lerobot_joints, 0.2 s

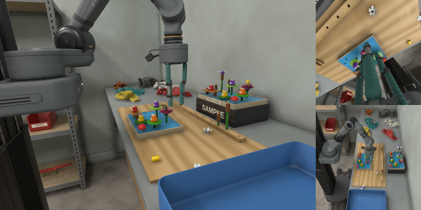R joints -50 73 29 112 -12 46 -42, 474 -13 120, -1 0 -100, 13 -99 0, 39. Torso joints 762. Base. Camera 219 -595 279, 30 92 -26, 95 -32 -5
{"j1.pos": -50.0, "j2.pos": 72.9, "j3.pos": 28.9, "j4.pos": 112.3, "j5.pos": -12.2, "j6.pos": 45.8, "j7.pos": -42.3, "grip.pos": 30, "t1.pos": 762.4, "forward.pos": 0.0, "left.pos": 0.0, "turn_left.pos": 0.0}

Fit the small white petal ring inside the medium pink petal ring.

{"j1.pos": -45.3, "j2.pos": 70.5, "j3.pos": 33.5, "j4.pos": 102.5, "j5.pos": -13.8, "j6.pos": 51.8, "j7.pos": -57.3, "grip.pos": 30, "t1.pos": 762.2, "forward.pos": 0.0, "left.pos": 0.0, "turn_left.pos": 0.0}
